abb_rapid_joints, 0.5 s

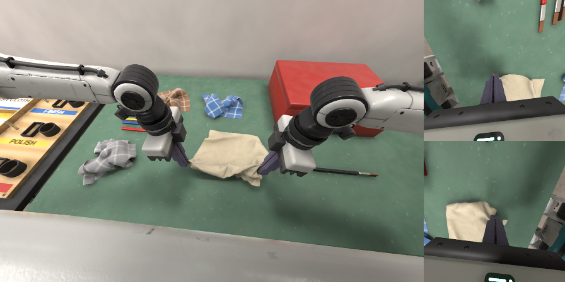R joints 88 48 -92 128 88 -80 -9, 345 -127 859, 1 15 -99, -100 2 -1, 2. L joints 97 45 -102 126 92 -73 -11, 348 117 858, -1 -15 -99, 100 -2 0, 2. Torso joints 309. Base. Head 6 54. Camera 142 7 1268, 58 6 -81, 10 -99 0
T_ROB_R: MoveAbsJ [88.4,47.8,-92.2,128.1,88.1,-79.5,-8.7], vmax, fine, tool0;
T_ROB_R: g_MoveTo 2.0;
T_ROB_L: MoveAbsJ [97.4,44.7,-102.3,126.1,91.8,-72.6,-10.7], vmax, fine, tool0;
T_ROB_L: g_MoveTo 2.1;
Set_torso [309.2];
Set_base [0.0,0.0,0.0];
Set_head [5.8,54.4];

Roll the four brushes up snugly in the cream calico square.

T_ROB_R: MoveAbsJ [86.7,43.5,-95.1,126.0,84.1,-81.0,-6.1], vmax, fine, tool0;
T_ROB_R: g_MoveTo 0.0;
T_ROB_L: MoveAbsJ [95.6,39.8,-104.7,124.4,87.7,-74.0,-6.9], vmax, fine, tool0;
T_ROB_L: g_MoveTo 0.0;
